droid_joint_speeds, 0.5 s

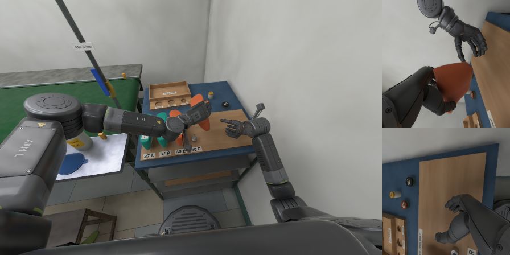R joints 12 21 -5 109 24 -79 131, 523 -238 928, 69 61 -38, 9 -59 -80, 70, tips 15 4 124, 21 89 126, 4 90 126, -13 90 122, -28 91 108. L joints 87 19 -114 102 -15 -42 61, 528 -91 1018, 82 -13 -56, -10 93 -36, 48, tips 16 -13 124, 22 -76 125, 4 -76 125, -12 -70 121, -28 -72 110. Torso joints 368. Base. Head -5 50. Camera 71 -8 1456, 64 -5 -77, -8 -100 0

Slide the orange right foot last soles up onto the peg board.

[0.00, 0.01, -0.04, 0.01, -0.08, 0.01, 0.02, 0.27, 0.000, 0.000, 0.000, 0.000, 0.000, 0.000, 0.000, 0.000, 0.000, 0.000, 0.000, 0.000, 0.000, 0.000, 0.000, 0.47, -0.21, -0.39, -0.02, 0.73, 0.15, -0.43, 0.66, 0.000, 0.000, 0.000, 0.000, 0.000, 0.000, 0.000, 0.000, 0.000, 0.000, 0.000, 0.000, 0.000, 0.000, 0.000, -0.002, 0.000, 0.000, 0.000, 0.00, 0.00]
